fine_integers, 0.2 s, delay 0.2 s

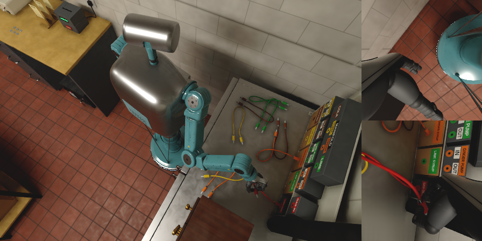R -101 -682 1213, -51 -36 -78, 73 -66 -17, 3, tips 17 34 106, 18 59 108, 7 45 62. L 94 230 658, -75 -4 -66, -65 -16 75, 96, tips 15 12 123, 21 -106 124, 4 -106 125. Base. Camera -353 -504 2282, 27 28 -92, 64 -77 -5
-10096,-68196,121342,25797,12395,-9885,332,1719,3367,10577,1846,5872,10782,654,4526,6223,9355,22964,65759,18700,-15662,-8095,9600,1516,1199,12309,2120,-10569,12423,412,-10623,12529,0,0,0

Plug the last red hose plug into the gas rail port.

-5201,-69412,124918,23809,16155,-9888,0,1829,3867,10378,2020,5169,10380,657,4480,6258,9339,22981,65754,18703,-15662,-8100,9600,1516,1197,12310,2120,-10564,12425,412,-10617,12530,-1,5,1
